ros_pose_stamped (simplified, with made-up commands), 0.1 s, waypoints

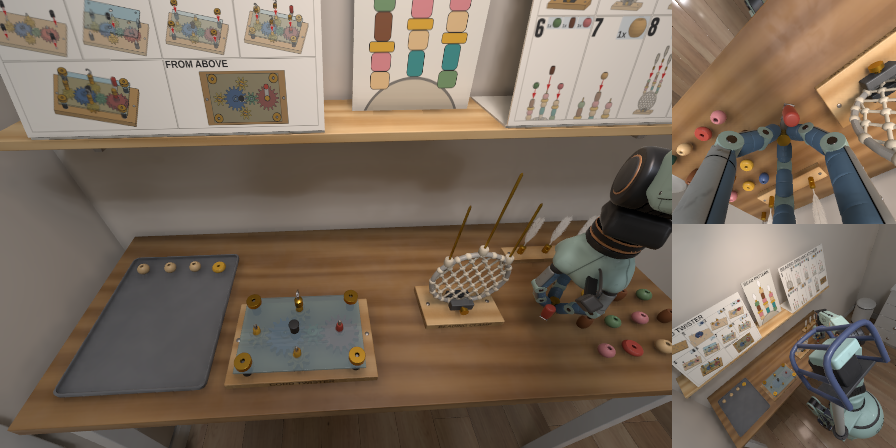R 371 -190 81, 4 -2 -100, 93 36 3, 9, tips 0 -13 146, 10 6 147, -11 7 146. Base. Head -3 42. Camera 105 206 518, 74 -4 -67, -5 -100 0
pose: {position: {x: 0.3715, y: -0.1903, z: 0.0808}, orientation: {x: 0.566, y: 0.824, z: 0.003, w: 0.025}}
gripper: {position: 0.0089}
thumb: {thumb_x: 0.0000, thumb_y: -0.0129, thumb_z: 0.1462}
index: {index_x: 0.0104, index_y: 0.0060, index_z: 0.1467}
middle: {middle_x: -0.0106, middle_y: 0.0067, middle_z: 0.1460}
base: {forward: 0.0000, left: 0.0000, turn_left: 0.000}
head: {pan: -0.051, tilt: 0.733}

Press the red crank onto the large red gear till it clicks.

pose: {position: {x: 0.3451, y: -0.1189, z: 0.0908}, orientation: {x: 0.716, y: 0.698, z: 0.008, w: 0.020}}
gripper: {position: 0.0000}
thumb: {thumb_x: 0.0000, thumb_y: -0.0017, thumb_z: 0.1403}
index: {index_x: -0.0048, index_y: -0.0025, index_z: 0.1367}
middle: {middle_x: 0.0041, middle_y: -0.0021, middle_z: 0.1372}
base: {forward: 0.0002, left: -0.0003, turn_left: 0.000}
head: {pan: -0.055, tilt: 0.734}
